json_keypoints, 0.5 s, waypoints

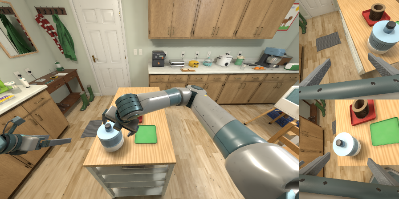R 511 58 282, 44 29 -85, -39 -79 -48, 128. L 573 387 217, 57 -24 -79, -39 -92 0, 128. Base. Camera 141 -19 704, 79 -20 -58, -25 -97 0
{"right": {"points": [457.8, 23.4, 383.5, 539.9, 116.6, 317.0, 482.2, 0.3, 246.7]}, "left": {"points": [504.3, 415.6, 311.0, 544.2, 318.7, 216.8, 601.1, 455.0, 216.6]}, "base": [0.0, 0.0, 0.000]}

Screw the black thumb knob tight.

{"done": true}
